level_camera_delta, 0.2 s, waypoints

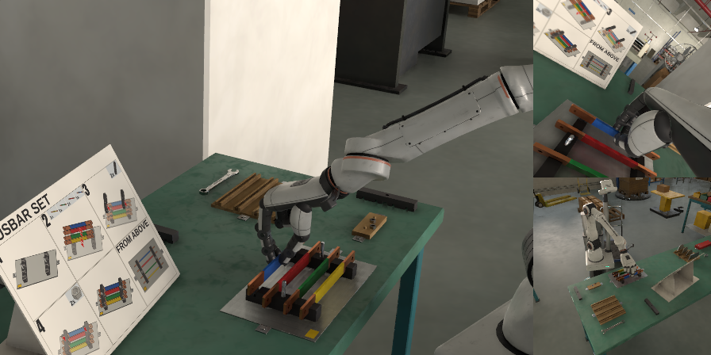R 60 850 1518, -9 99 6, -86 -11 50, 0, tips 21 56 176, 33 76 178, 9 78 177, -14 61 79, -31 59 72. Base. Camera 1772, 2 41 91, 100 -4 0

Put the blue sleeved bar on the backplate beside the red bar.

R500508499500500500500t501516494i498490496m499493496r500500500l501500500 B500500500
